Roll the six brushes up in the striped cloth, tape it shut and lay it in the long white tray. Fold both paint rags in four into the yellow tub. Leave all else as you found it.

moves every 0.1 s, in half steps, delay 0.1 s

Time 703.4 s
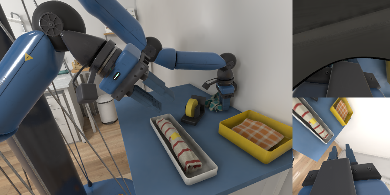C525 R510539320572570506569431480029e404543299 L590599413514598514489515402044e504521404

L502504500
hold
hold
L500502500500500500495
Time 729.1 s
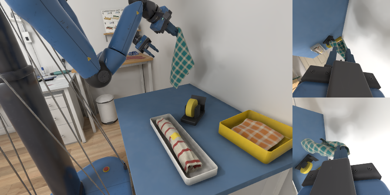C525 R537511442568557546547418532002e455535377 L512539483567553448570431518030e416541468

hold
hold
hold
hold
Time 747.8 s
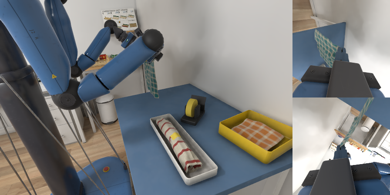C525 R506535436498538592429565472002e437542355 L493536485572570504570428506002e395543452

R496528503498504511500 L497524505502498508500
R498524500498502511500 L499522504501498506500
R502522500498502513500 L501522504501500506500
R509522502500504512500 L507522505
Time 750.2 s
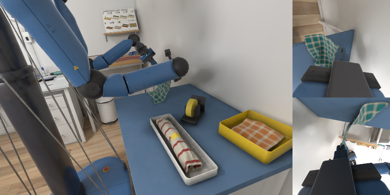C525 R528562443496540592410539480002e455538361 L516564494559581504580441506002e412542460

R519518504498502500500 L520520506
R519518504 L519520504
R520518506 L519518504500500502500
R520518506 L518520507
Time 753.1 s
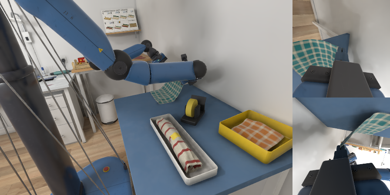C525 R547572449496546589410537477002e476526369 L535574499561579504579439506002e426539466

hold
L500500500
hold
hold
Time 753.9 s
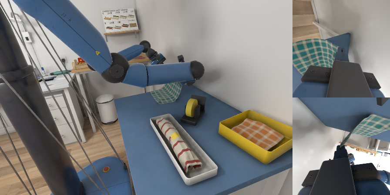C525 R544572448496546588415544473002e473528368 L532574498562578505578438506002e423540465

R474506491498488482500 L474506493500498498500
R476506493498488482500 L476508493500498498500
R474506493499488484500 L476506493500500498500
R474506493499488484500 L476506493501500496500
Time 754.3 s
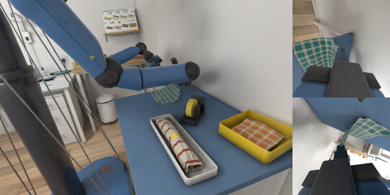C525 R538573446494548588424555465002e468532366 L526575497563577505577437507002e417541462

R474506495498488482500 L476508493501498496500
R474506495498486480500 L478508492501498494500
R476508493498486480500 L478508492501498494500
R476508493498486480500 L476510495501498494500
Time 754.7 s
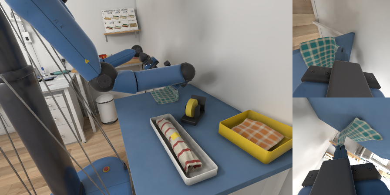C525 R533575444493550586437564457002e464534365 L521577495566575507574433507002e410542460

R476510495498486480500 L478510494500498492500
R476510495498486480500 L478510494500498492500
R476510495498486480500 L478510494501498494500
R478510494498486480500 L478512494501498494500
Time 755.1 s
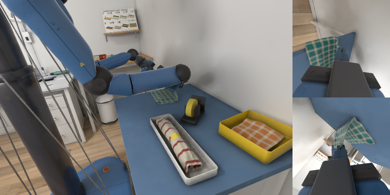C525 R527577443492553585452572450002e459536364 L516580494570571508570429508002e403543456

R478512494496486482500 L480512494500498492500
R480512494497488484500 L480514494500498492500
R480514494499488484500 L481514496501498494500
R478516494499488484500 L481516496503498493500
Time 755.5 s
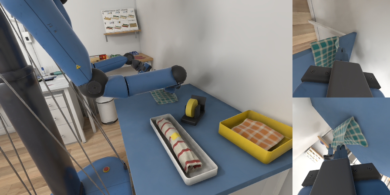C525 R523580442491555583468577445002e455538363 L512583493574567509566426509002e397543453

R479516496497488484500 L480518494502498491500
R479518496497488486500 L482518493500498492500
R481518496497488486500 L483518495501498494500
R483518497497488486500 L485518497501498494500
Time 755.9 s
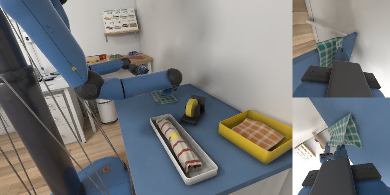C525 R518584441490558581482579441002e452539362 L507587491577563511562422509002e391543451

R485516497497488486500 L487518497500498492500
R487518497497488486500 L487516497500498492500
R487516497500490488500 L487518497501498494500
R487516497500494492500 L489518498501498496500
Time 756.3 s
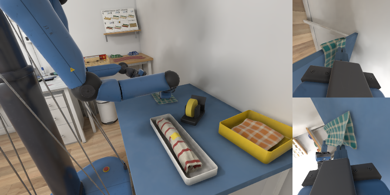C525 R515588440489561579496579439002e450540361 L504591491580558513557419510002e387542449

R489516498501494494500 L491516498501500496500
R491516498499494494500 L491516498501500494500
R492516500499494494500 L491516498501498494500
R492516500500494492500 L491516498501498494500
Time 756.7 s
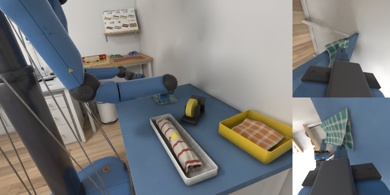C525 R513592439488561578503579439002e448540361 L502594490583555514554416509002e385542448

R491516498500494492500 L493514497501500494500
R493516497499494494500 L496514499501500496500
R496510499499496496500 L498508500
hold
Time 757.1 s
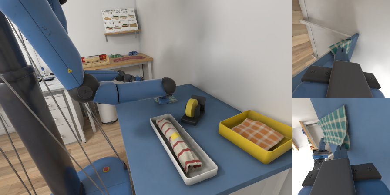C525 R511595439488562578510579439002e448540360 L501598490584552515551414509002e384541447

L500500500
hold
R500500500500500500514 L500500500500500500514
hold
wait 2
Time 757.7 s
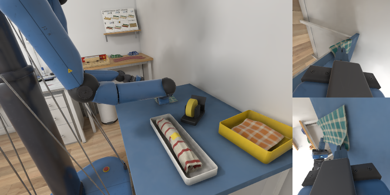C525 R511596439488562578510579439002e448540360 L501598490584552515551415509004e384541447

hold
hold
R500498498500500500492 L498498498500500500492
R502496491 L487496497
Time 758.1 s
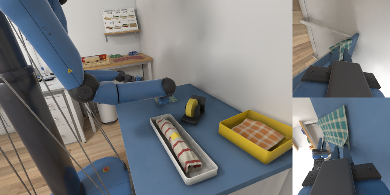C525 R511595439488562578510579439016e448540360 L501598490584552515551414509016e384541447

R503494483500500500495 L479494496500500500494
R502490479 L477492497
R504486479500500500510 L477490497
R504484481 L479490498500498498505
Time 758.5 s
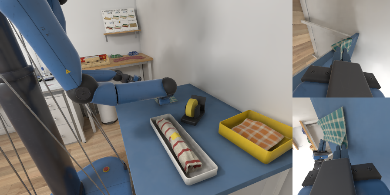C525 R512594435488562578510579439006e447541359 L497597489584552515551415509010e381541445

R502482481500500500507 L484488501500500500508
R500474478500502500500 L487488507500500500500
R497468476500506500500 L490486510500500500503
R493458475500506500500 L489484515
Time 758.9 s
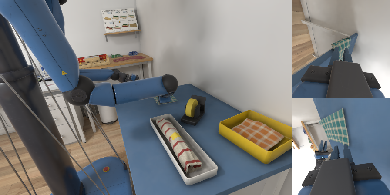C525 R512589431489562578509579439018e445541358 L493594490584552515551414509021e378540442

R489448474500506500505 L488482521500500500503
R487444476500506500500 L487482527
R485442477500506502500 L491482528
R487440478502506502500 L497488517
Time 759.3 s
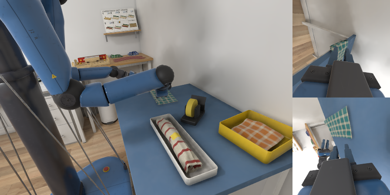C525 R510577425493562578506578438023e438542355 L491590495584552515551414509024e379539440

R488440482502508500500 L499496506
R488440482502508500500
R490440482502508500500
R491440484502510500500
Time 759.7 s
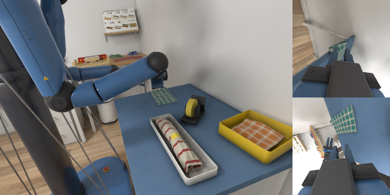C525 R507564420498561579502579439023e433543352 L490589496584552515551414509024e380540439

R491438486502510502500
R491436487502510502500
R491434487502510500500
R491432487502510500500
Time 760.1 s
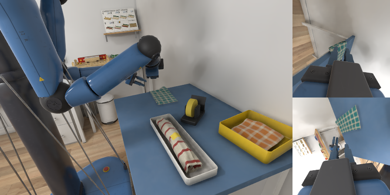C525 R505549417504560580497580440023e430543352 L490589496584552515551414509024e380540439

R492436489502508500500
R495460495502504500500
hold
hold
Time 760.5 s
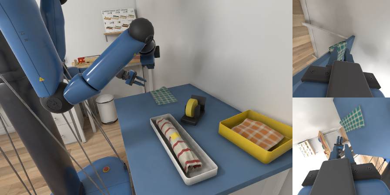C525 R503539415509559580494581441023e431543352 L490589496584552515551414509024e380540439

hold
hold
hold
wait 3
L519488504501510496503
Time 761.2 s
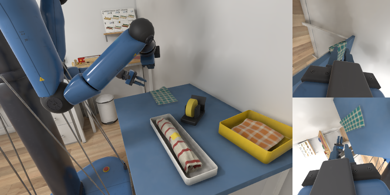C525 R504539415508559580494581441023e431543352 L490589496584552515551414509024e380540439

L536478507501520494506
R500500500 L540474508501522494500
L538476509500522492509
L532476508500522492500
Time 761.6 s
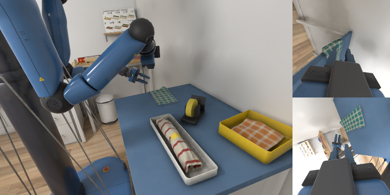C525 R504539415508559580494581441023e431543352 L498585498588548503548412502033e386541443

L527478505500522492500
L520480500498524492500
L516482499494526493505
L514482499494528491500
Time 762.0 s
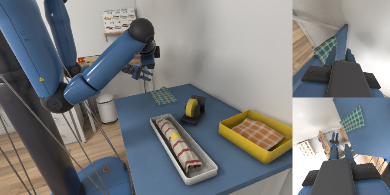C525 R504539415508559580494581441023e431543352 L503580499590542487542409495038e394543449

L514482499494528491500
L514482499494526491500
L512482500494526491504
L510482498493528493500
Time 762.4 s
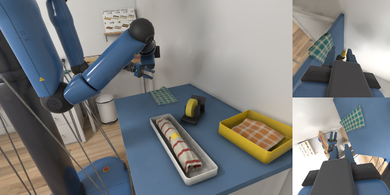C525 R504539415508559580494581441023e431543352 L507576498588534466533406491042e402543458

L508484498493528493503
L508484498494528491500
L508484498494528491500
L506486499494526491500
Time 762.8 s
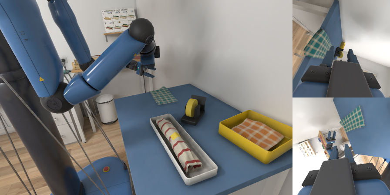C525 R504539415508559580494581441023e431543352 L508573498580527446525404489045e410542468

L504486499494526491504
L504486497494528493500
L504486497494528493500
L502488498492526491500
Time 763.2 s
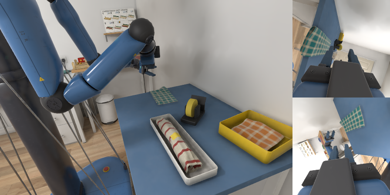C525 R504539415508559580494581441023e431543352 L509570498569519430516402490049e419538478

L500490498492526491505
L500490498494528491500
L498492498496528491500
L496494499494528493500
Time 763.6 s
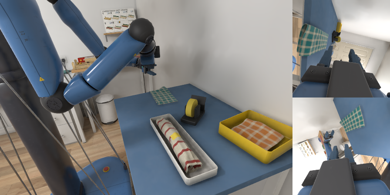C525 R504539415508559580494581441023e431543352 L509568497553510416507401492054e429532489

L495494497494526493500
L498494498497516496500
L498498498500504500503
L498500498500500500500
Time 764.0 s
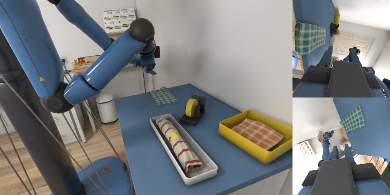C525 R504539415508559580494581441023e431543352 L509566497541506409502400495054e440521500

hold
hold
hold
hold
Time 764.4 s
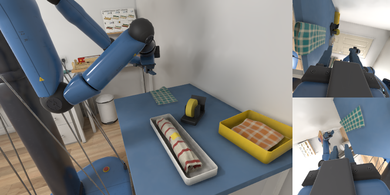C525 R503539415508559580494581441023e431543352 L509566497541505409502400495057e440521500

hold
hold
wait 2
R500502500 L500504500e500506498
R500512500e500512500 L500512500e500514498
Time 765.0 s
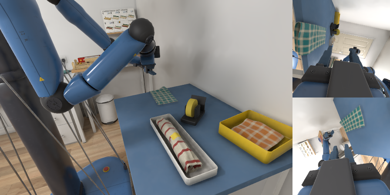C525 R504539415508559580494581441023e431543352 L509566497541505409502400495057e440521500

R500524500e500524500 L500524500e500526498
R500536500e498536500 L500536500e500534500
R500546500e496540499 L500546500e506532507
R500552500e494540499 L500552502e513520516
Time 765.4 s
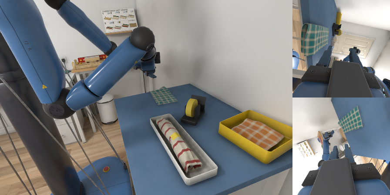C525 R504546415508559580494581441023e431548352 L508573497541505409502400495057e440526500

R500546500e496540499 L500546502e508530509
R500538500e500540500 L500540500e500542498
R500536500e500540500 L500538500e497544496
R498538498e500540500 L500538500e500542498
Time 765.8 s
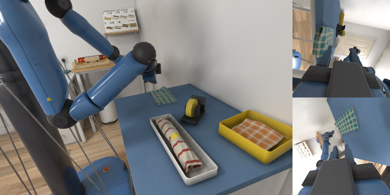C525 R504556415508559580494581441023e430557351 L509584497541505409502400495057e441533502

R498542498e498540500 L500542500e502538502
R500542500e500540500 L500540500e500542500
R500540500e500540500 L500540500e500542498
R500538500e500540500 L500540500e500542498
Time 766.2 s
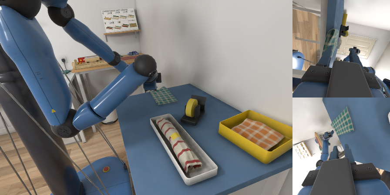C525 R504565415508559580494581441023e430567351 L509593497541505409502400495057e441542502

R500540500e500540500 L500540500e500542500
R500538500e502540500 L500538500e498544498
R500530500e504540501 L500532500e490554490
R500518500e506532501 L500520500e487550484
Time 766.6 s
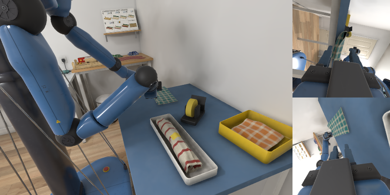C525 R504574415508559580494581441023e430576351 L509602497541505409502400495057e441552501

R500508500
hold
hold
hold
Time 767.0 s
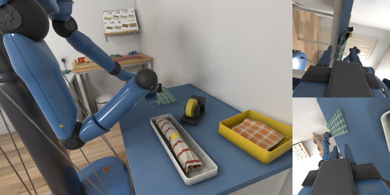C525 R504575415508559580494581441023e431580352 L509603497541505409502400495057e440558500

hold
L504500491
L507498482
L508500480
L508500480
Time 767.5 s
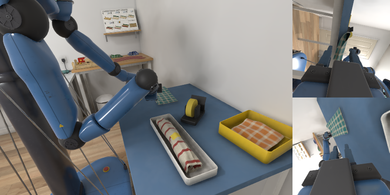C525 R504576415508559580494581441023e431580352 L509603495541505409502400495057e439559498

L507498482
L505498483
L503500483
L503500485
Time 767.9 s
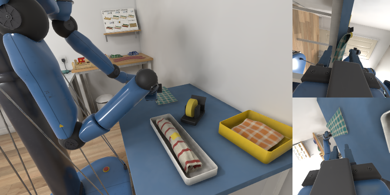C525 R504576415508559580494581441023e431580352 L511603491541506409502400495057e438562494

L502498489
L501496496
L500492500
L500490500
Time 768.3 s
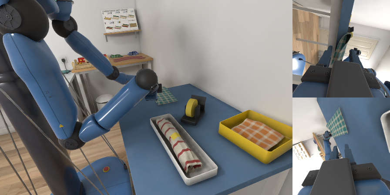C525 R504576415508559580494581441023e431580352 L512603489541506409502400495057e437564492

L498490502
L498490502
L499490504
L499490504
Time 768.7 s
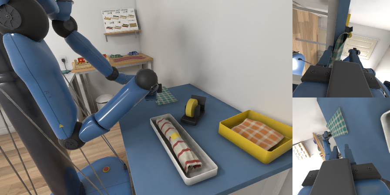C525 R504576415508559580494581441023e431580352 L511600489541505409502400495057e436565491

L499490504
L499490504
L499490504
L498490502
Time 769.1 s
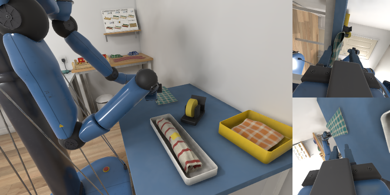C525 R504576415508559580494581441023e431580352 L511598490541505409502400495057e435565491

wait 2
L500500500
hold
L500500500500500502483
hold
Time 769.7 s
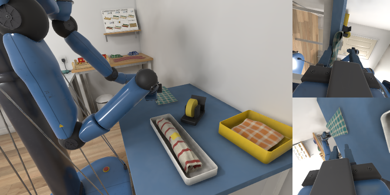C525 R504576415508559580494581441023e431580352 L511597490541505409502400495057e435565491

hold
hold
hold
hold
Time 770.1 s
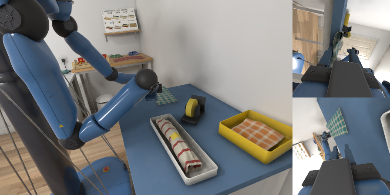C525 R504576415508559580494581441023e431580352 L511597490541506409503400495047e435565491

L500498500500500498486
L500500500
L500502500500500500488
L500502500
